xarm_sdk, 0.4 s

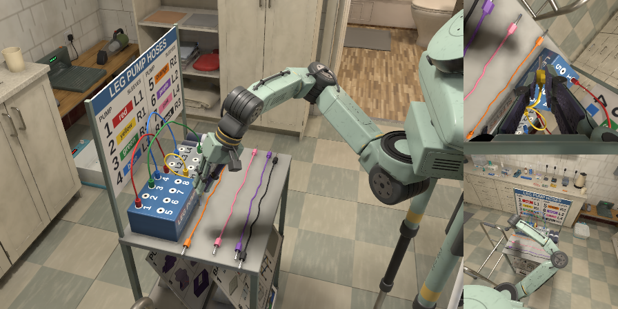R 715 111 167, 39 17 -90, 72 56 42, 14. Camera 479 859 858, 17 -78 -60, -98 -20 -1
arm.set_servo_cartesian([714.7, 111.2, 166.8, 155.3, 5.5, 125.6])
arm.set_gripper_position(97)

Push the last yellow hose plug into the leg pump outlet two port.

arm.set_servo_cartesian([747.7, 115.1, 176.8, 159.3, 19.9, 135.5])
arm.set_gripper_position(53)
